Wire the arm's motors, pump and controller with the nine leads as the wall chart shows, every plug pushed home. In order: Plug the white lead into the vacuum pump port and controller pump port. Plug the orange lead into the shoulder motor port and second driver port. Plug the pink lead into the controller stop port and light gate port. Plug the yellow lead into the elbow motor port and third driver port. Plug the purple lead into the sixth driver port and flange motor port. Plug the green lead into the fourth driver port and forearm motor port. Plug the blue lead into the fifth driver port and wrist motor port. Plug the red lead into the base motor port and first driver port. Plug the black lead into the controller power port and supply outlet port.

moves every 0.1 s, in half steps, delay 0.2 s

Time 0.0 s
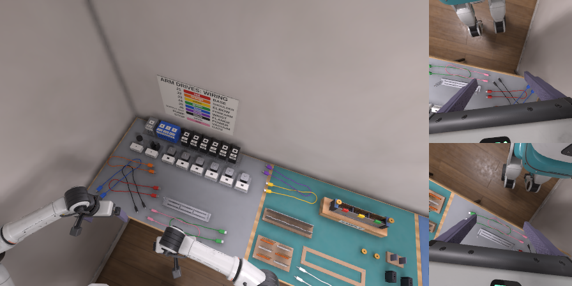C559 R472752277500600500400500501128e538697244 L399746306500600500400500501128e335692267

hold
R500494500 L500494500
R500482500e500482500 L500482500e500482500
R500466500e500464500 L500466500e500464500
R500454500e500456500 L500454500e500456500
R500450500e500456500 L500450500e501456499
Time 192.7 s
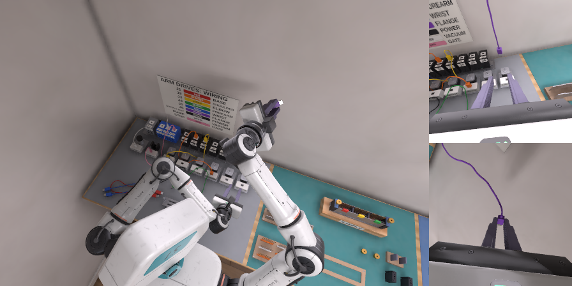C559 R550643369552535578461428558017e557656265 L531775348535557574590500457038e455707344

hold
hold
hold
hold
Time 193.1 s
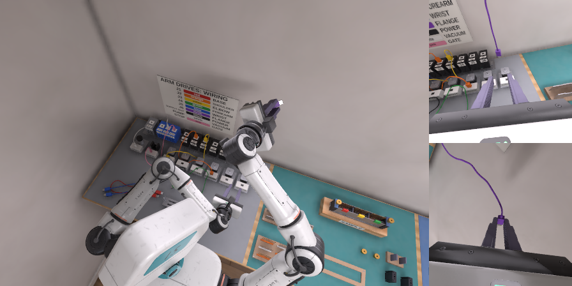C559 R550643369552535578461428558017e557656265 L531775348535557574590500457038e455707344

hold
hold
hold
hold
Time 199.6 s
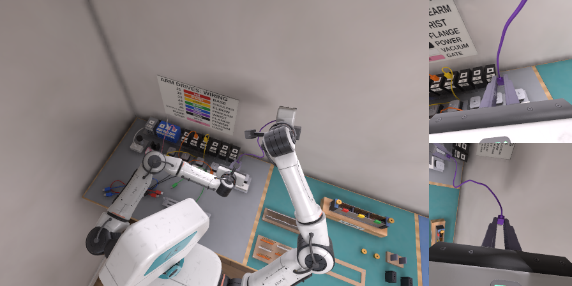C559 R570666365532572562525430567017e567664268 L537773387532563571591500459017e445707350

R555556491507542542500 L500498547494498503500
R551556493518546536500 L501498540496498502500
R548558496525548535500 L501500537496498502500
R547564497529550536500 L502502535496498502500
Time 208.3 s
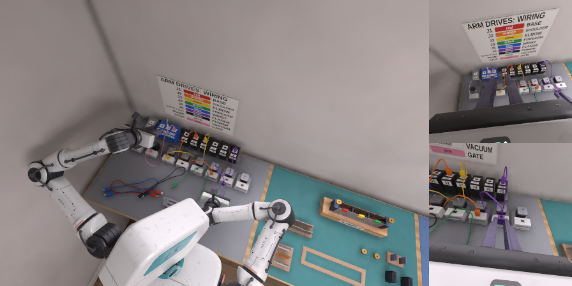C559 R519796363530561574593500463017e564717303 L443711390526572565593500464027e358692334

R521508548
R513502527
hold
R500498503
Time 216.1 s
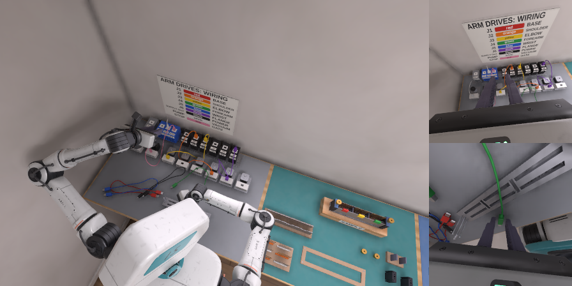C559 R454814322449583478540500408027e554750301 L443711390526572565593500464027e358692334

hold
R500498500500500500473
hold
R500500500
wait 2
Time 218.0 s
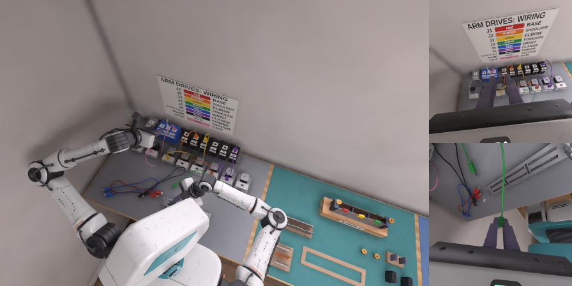C559 R456772330435575491540524412013e565736300 L443711390526572565593500464027e358692334

R509380531529498528500
R511380532532500527500
R511380532535500527500
R509380534536500526500
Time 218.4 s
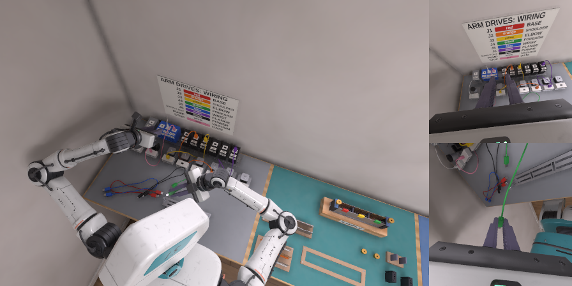C559 R459742337420559507533554423013e571732296 L443711390526572565593500464027e358692334

R509378534536502526500
R512378534536504526500
R514378532537506524500
R514378532539506523500
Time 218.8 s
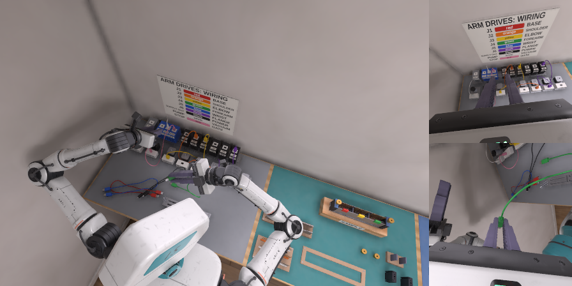C559 R461719344412542521521576438013e574729294 L443711390526572565593500464027e358692334

R514378532537508522500
R516378532536510520500
R522378532537512519500
R529380533537512519500
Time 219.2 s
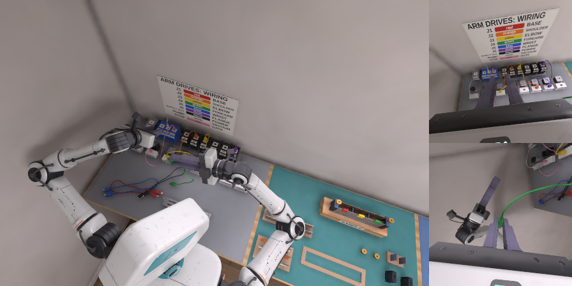C559 R465688352408517537503594465013e574726294 L443711390526572565593500464027e358692334

R536384534534512516500
R545386534533514515500
R556394534530514515500
R569404535529514513500
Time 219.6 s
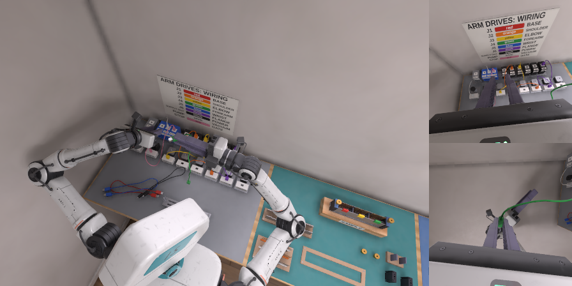C559 R473666358411498546492599488013e573721295 L443711390526572565593500464027e358692334

R576422533523512511500
R574440529519512509500
R556460520513508507500
R534476510507504504500
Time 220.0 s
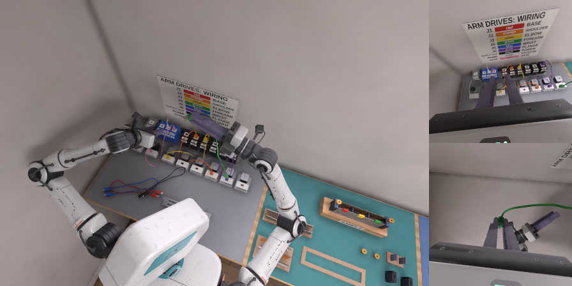C559 R490647365417481552483598509013e574720295 L444711390526572565593500464027e358692334

R514490505
hold
R500500500
hold
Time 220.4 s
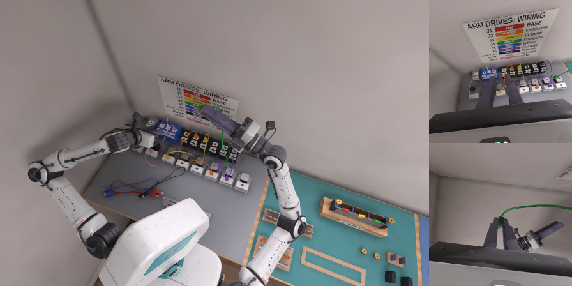C559 R493645366418479553482598511013e574720295 L443711390526572565593500464027e358692334

hold
hold
hold
hold
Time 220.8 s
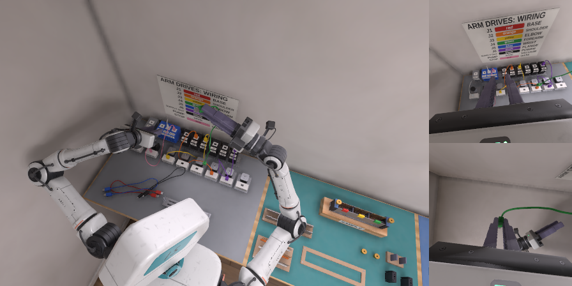C559 R493645366418479553482598511013e574720295 L443711390526572565593500464027e358692334

hold
hold
hold
hold
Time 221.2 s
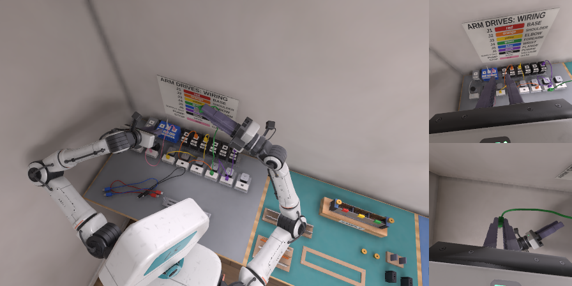C559 R493645366418479553482598511013e574720295 L443711390526572565593500464027e358692334

hold
hold
hold
hold
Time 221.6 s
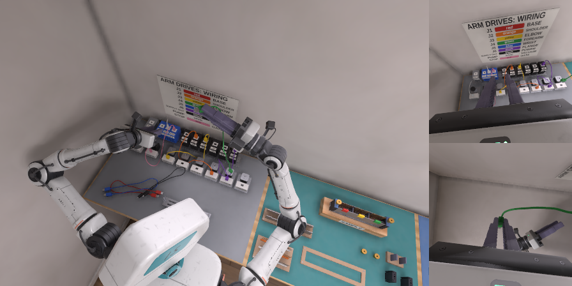C559 R493645366418479553482598511013e574720295 L443711390526572565593500464027e358692334

hold
hold
hold
hold
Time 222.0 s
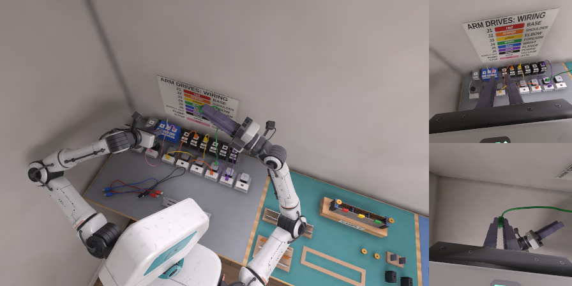C559 R493645366418479553482598511013e574720295 L443711390526572565593500464027e358692334

hold
hold
hold
hold
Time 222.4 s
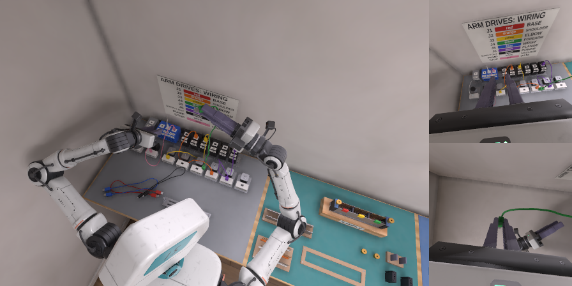C559 R493645366418479553482598511013e574720295 L443711390526572565593500464027e358692334

hold
hold
hold
hold
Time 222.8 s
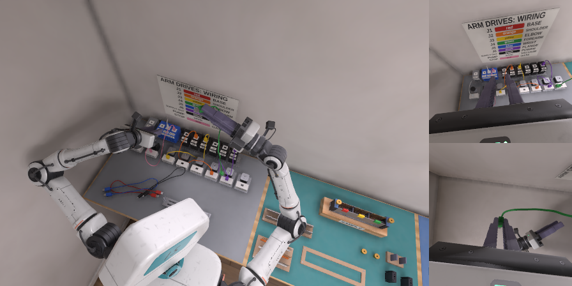C559 R493645366418479553482598511013e574720295 L443711390526572565593500464027e358692334

hold
hold
hold
hold
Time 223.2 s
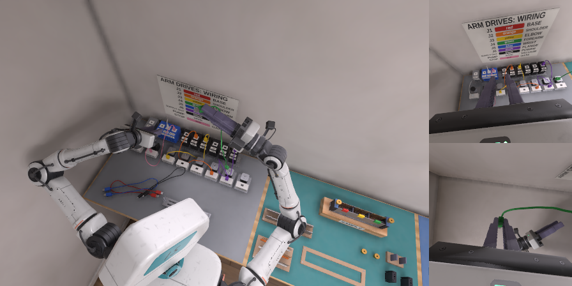C559 R493645366418479553482598511013e574720295 L443711390526572565593500464027e358692334

hold
hold
hold
hold
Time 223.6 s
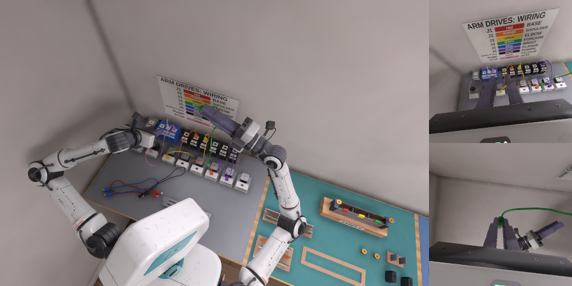C559 R493645366418479553482598511013e574720295 L443711390526572565593500464027e358692334

hold
hold
hold
hold
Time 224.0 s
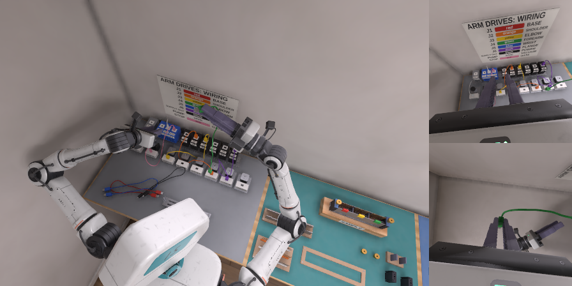C559 R493645366418479553482598511013e574720295 L443711390526572565593500464027e358692334

hold
hold
hold
hold
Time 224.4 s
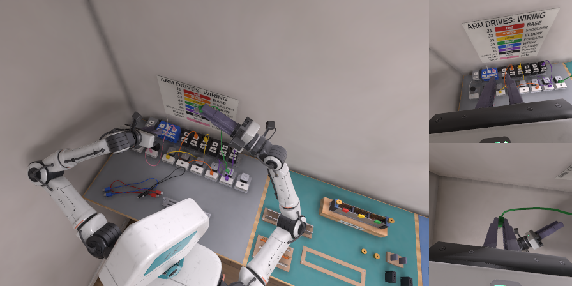C559 R493645366418479553482598511013e574720295 L443711390526572565593500464027e358692334

hold
hold
hold
hold
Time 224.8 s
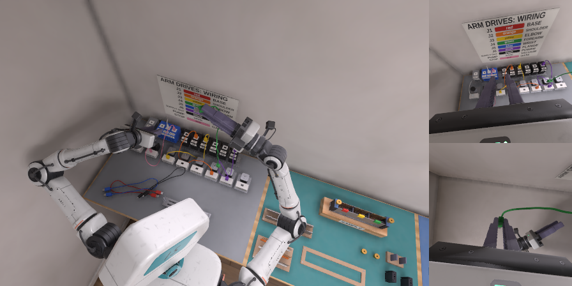C559 R493645366418479553482598511013e574720295 L443711390526572565593500464027e358692334

hold
hold
hold
hold
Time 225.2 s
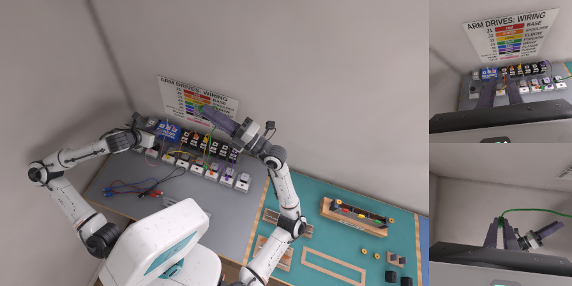C559 R493645366418479553482598511013e574720295 L443711390526572565593500464027e358692334

hold
hold
hold
hold
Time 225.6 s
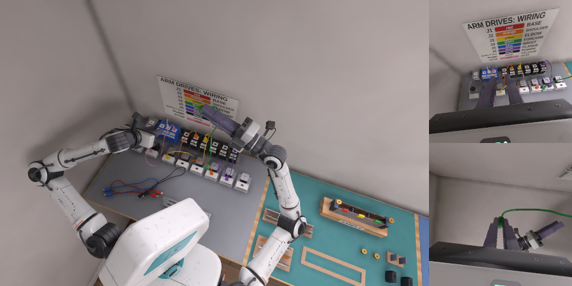C559 R493645366418479553482598511013e574720295 L443711390526572565593500464027e358692334

hold
hold
hold
hold
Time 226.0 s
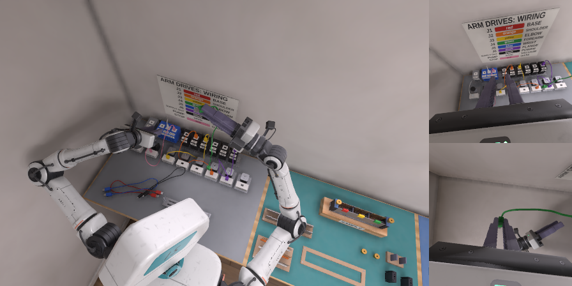C559 R493645366418479553482598511013e574720295 L443711390526572565593500464027e358692334

hold
hold
hold
hold
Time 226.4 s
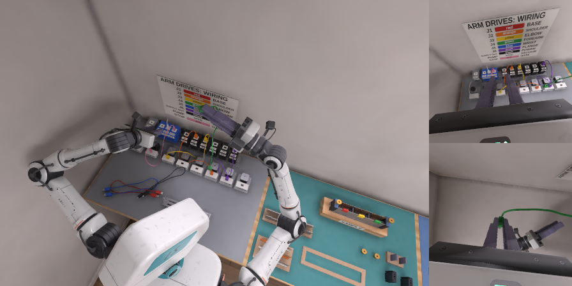C559 R493645366418479553482598511013e574720295 L443711390526572565593500464027e358692334

hold
hold
hold
hold
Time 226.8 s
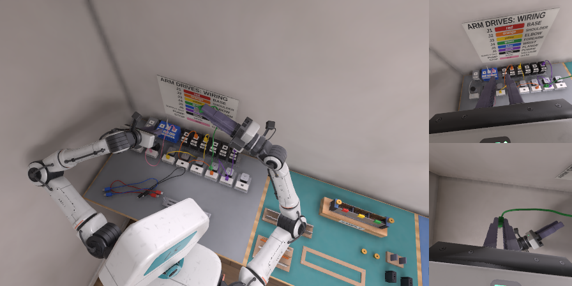C559 R493645366418479553482598511013e574720295 L443711390526572565593500464027e358692334

hold
hold
hold
hold
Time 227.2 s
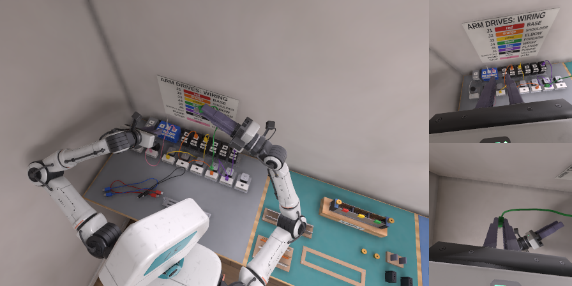C559 R493645366418479553482598511013e574720295 L443711390526572565593500464027e358692334

hold
hold
hold
hold
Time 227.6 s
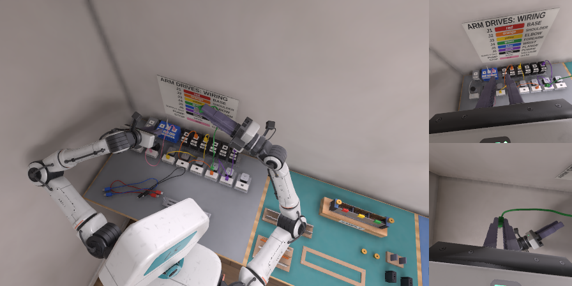C559 R493645366418479553482598511013e574720295 L443711390526572565593500464027e358692334

hold
hold
hold
hold
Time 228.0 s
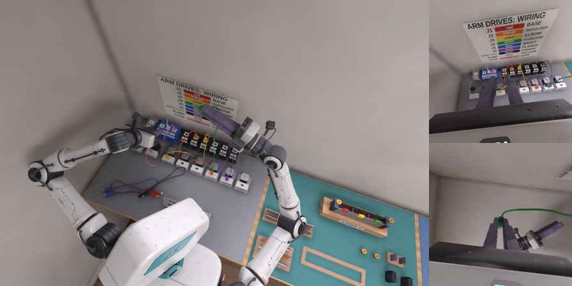C559 R493645366418479553482598511013e574720295 L443711390526572565593500464027e358692334

hold
hold
hold
hold
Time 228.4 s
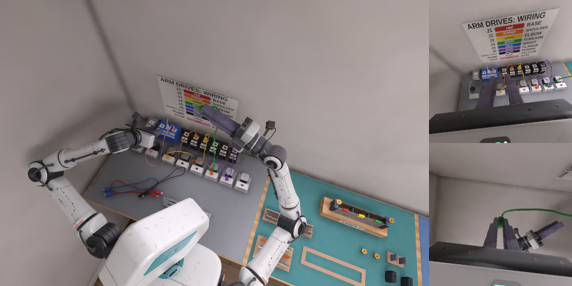C559 R493645366418479553482598511013e574720295 L443711390526572565593500464027e358692334

hold
hold
hold
hold
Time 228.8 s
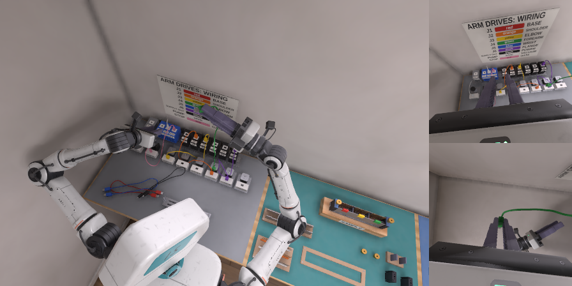C559 R493645366418479553482598511013e574720295 L443711390526572565593500464027e358692334

hold
hold
hold
hold
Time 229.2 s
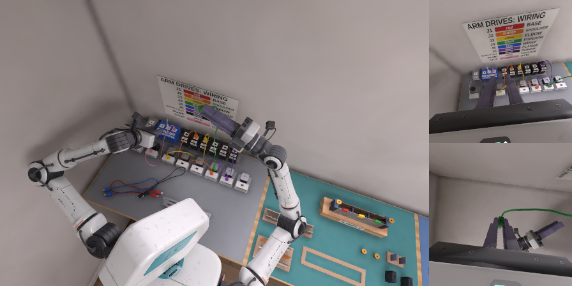C559 R493645366418479553482598511013e574720295 L443711390526572565593500464027e358692334

L501502499500500500511
L511514494
L525530491501502499500
L545552482504506498500
L560568472504508498500
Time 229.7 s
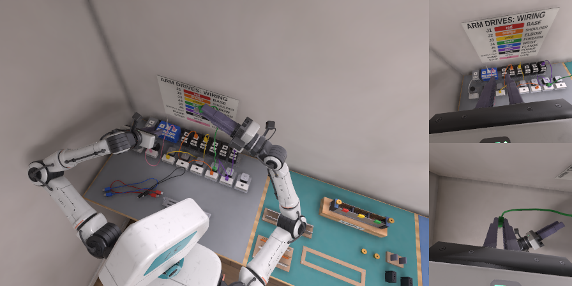C559 R493645366418479553482598511013e574720295 L445713390526571565593499464030e359692335

L568576468506508497500
L568578468506510497500
L570578467506512497500e535502530
L570578467506512494500e543504533
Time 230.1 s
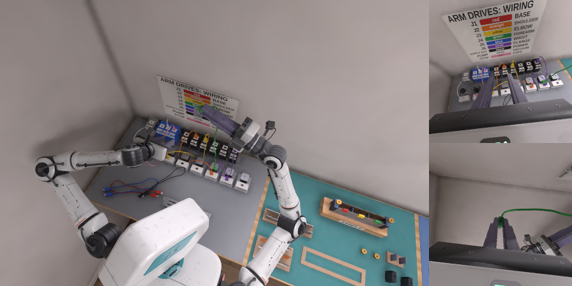C559 R493645366418479553482598511013e574720295 L458728384531568566591500458038e364694341

L570578467507512496500
L568578468507512496500
L568576468507512496500
L568576468507510496500
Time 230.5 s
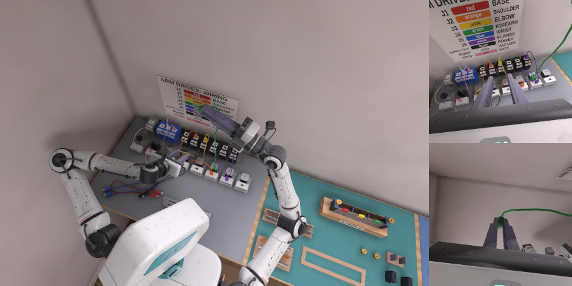C559 R493645366418479553482598511013e574720295 L474746376538564567587500451038e377696349

L568578468507510496500
L568576468506508497500
L561570470504508498500
L554562474504506498500
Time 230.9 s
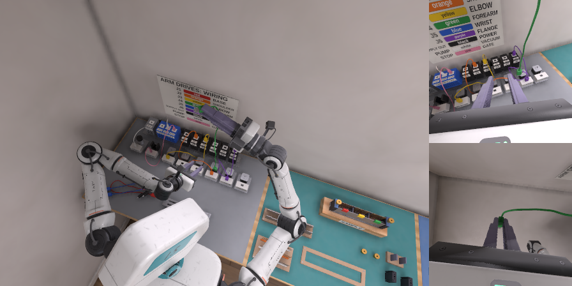C559 R493645366418479553482598511013e574720295 L489763369545559567583500444038e396704358

L538546481
L524528487
L510512495
hold
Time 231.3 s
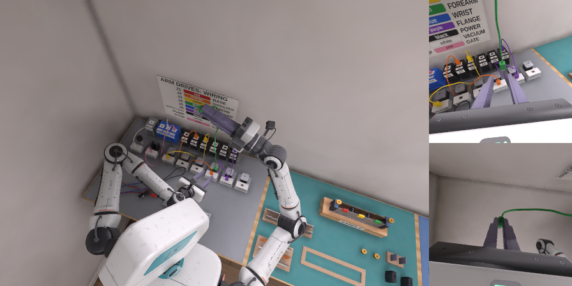C559 R493645366418479553482598511013e574720295 L499775364547557567581500442038e409712360

L500500500
hold
L501498501
L507496510e500488500
L515492519
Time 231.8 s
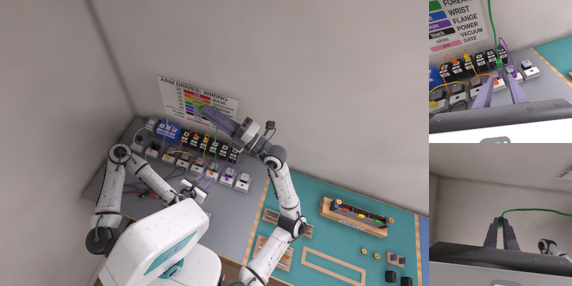C559 R493645366418479553482598511013e574720295 L500776364547558567581500442038e410713360

L518490522501500499500
L518490522
L521492528
L523496530
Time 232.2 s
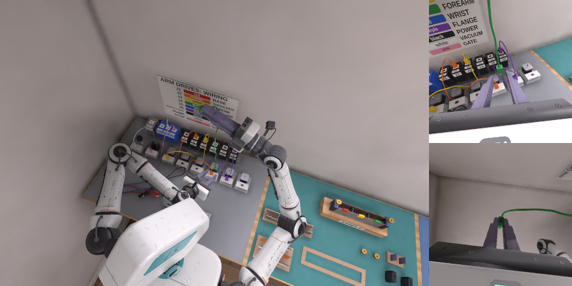C559 R493645366418479553482598511013e574720295 L504774369548557567581500442038e410711360

L519500524
L510500515
L504500507
hold
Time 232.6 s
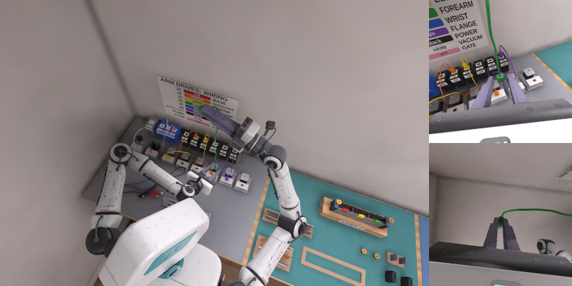C559 R493645366418479553482598511013e574720295 L508774374548557567581500442038e411710359

hold
L500500500500500500462
hold
hold
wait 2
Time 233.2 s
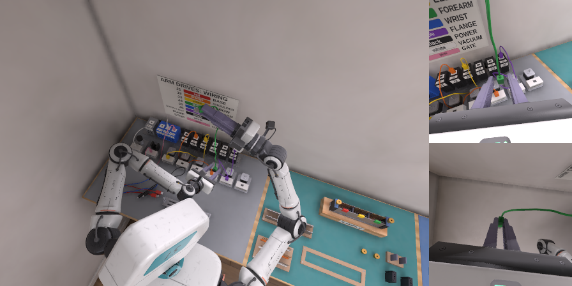C559 R493645366418479553482598511013e574720295 L508774374548557567581500442019e411710359

hold
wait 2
R517512505506504494500 L499498516
R537528513514508485500 L499498533497498500500
R561548520523512475500e510532490 L501498551496494502500
